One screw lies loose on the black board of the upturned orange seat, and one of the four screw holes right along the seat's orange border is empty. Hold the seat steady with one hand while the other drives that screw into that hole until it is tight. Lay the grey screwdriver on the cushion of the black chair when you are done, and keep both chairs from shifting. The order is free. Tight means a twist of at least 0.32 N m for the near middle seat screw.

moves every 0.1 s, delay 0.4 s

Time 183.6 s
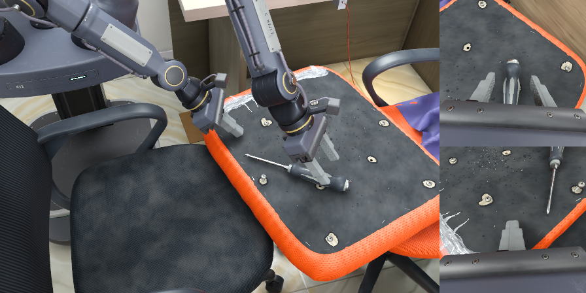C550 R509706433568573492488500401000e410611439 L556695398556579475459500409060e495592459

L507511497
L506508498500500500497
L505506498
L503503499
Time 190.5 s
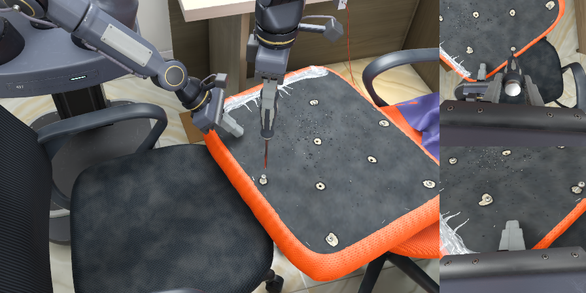C550 R509706433568573492488500401000e410611438 L519645400500600500489500401035e491578473

L499498501500445500500
L499498501500444500500
L499498501500444500500e496498497
L499499500500444500500
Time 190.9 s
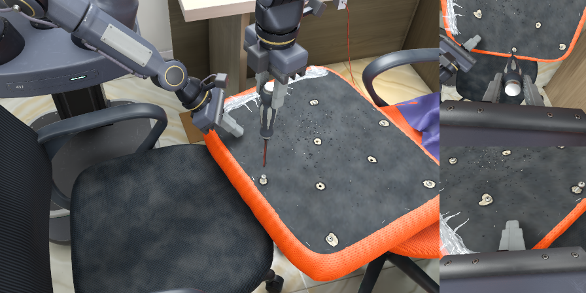C550 R509706433568573492488500401000e410611438 L519645400500600500564500423035e488576471

L498499500500444500500
L499499501500444500500
L499498501500444500500
L499498501500444500500
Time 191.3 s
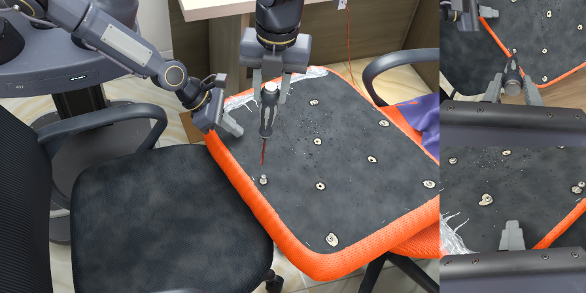C550 R509706433568573492488500401000e410611438 L520644400500600500600500491035e485575470

L499498500500445500500
L499499501500444500500
L499499501500444500500
L499499501500445500500
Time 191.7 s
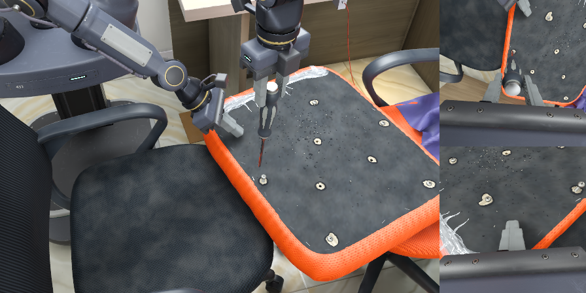C550 R509706433568573492488500401000e410611438 L519645400500600500575500566035e482573468

L499498500500444500500
L499498501500444500500
L500498502500449500500e497500497
L507499506500467500500
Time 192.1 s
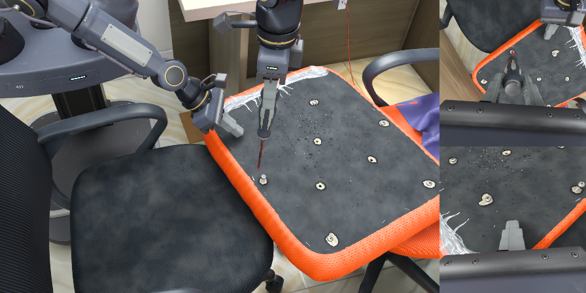C550 R509706433568573492488500401000e410611438 L519645400500600500506500600035e479572466

L515499510500486499500
L512499508
L504498504
hold
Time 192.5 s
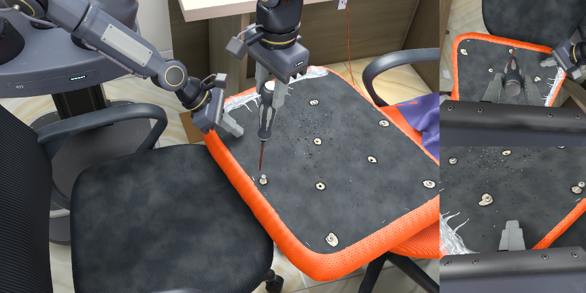C550 R509706433568573492488500401000e410611438 L519644400500600500434500575035e477571464

hold
L496504498
L494510496
L494512496
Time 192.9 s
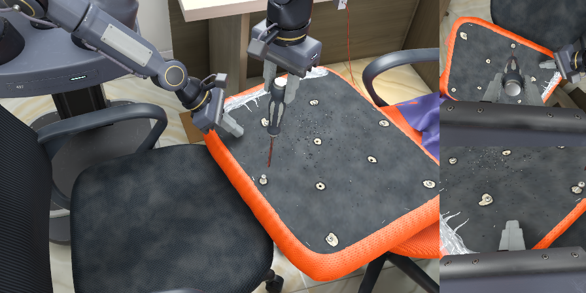C550 R509706433568573492488500401000e410611438 L524645403500600500425500566035e478572465

L496509498
L497507499
L498505500
L499505500
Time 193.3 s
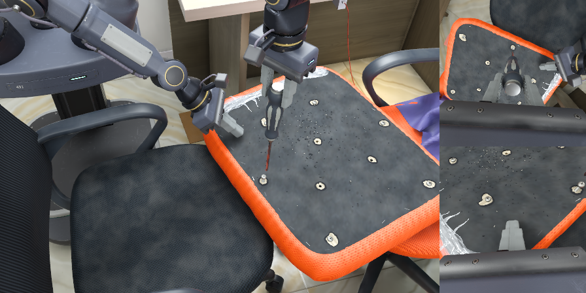C550 R509706433568573492488500401000e410611438 L523648402500600500425500566035e478572464

L499504500
L497503498
L496502495
L496502496
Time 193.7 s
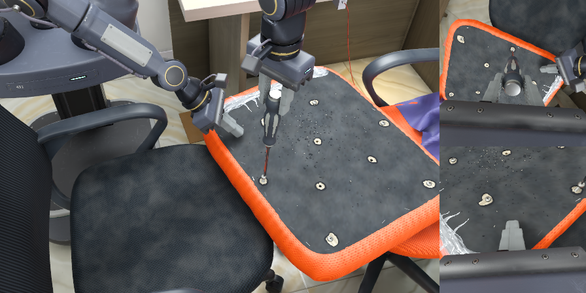C550 R509706433568573492488500401000e410611438 L522651401500600500425500567035e478573464

L498502498499500500500
hold
hold
L499502500499522500500
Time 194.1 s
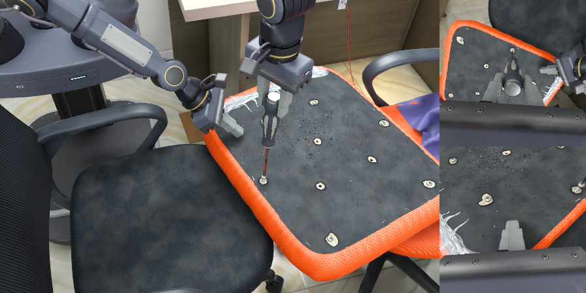C550 R509706433568573492488500401000e410611438 L521651400500600501425500567035e478573462

L499501500499545500500
L499501500499555500500
L499501500499556499500
L499501500499556499500
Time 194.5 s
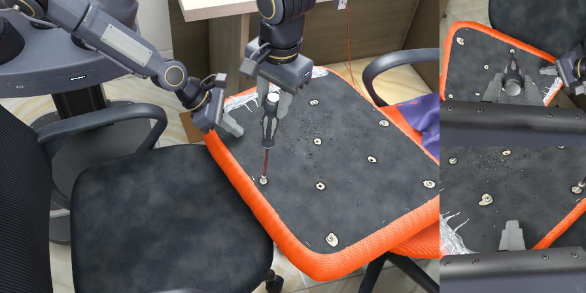C550 R509706433568573492488500401000e410611438 L521651400500600500427500569035e478574462

L499501500499556500500
L500501500499556500500
L499501500499557500500
L499501501499556500500
